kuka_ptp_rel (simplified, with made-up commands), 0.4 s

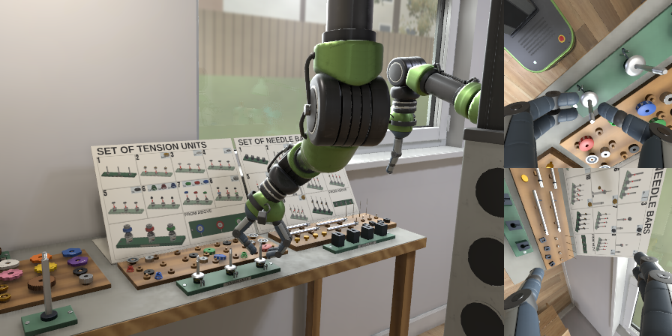R joints 5 -15 124 -5 -104 -5, 457 -267 256, 69 -8 -72, 72 4 69, 126, tips 0 -75 146, 12 74 147, -12 74 147. L joints -26 -12 85 -45 -67 -90, 385 158 38, 3 3 -100, 67 74 5, 24, tips 0 21 129, 12 -19 130, -12 -20 131. Torso joints 814. Base. Camera -420 669 423, 84 -50 -19, -51 -86 2

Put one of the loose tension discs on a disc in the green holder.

L: PTP_REL {A1 -0.01, A2 -1.95, A3 9.48, A4 1.75, A5 -5.48, A6 -5.46}
L: GRIP(24.5)
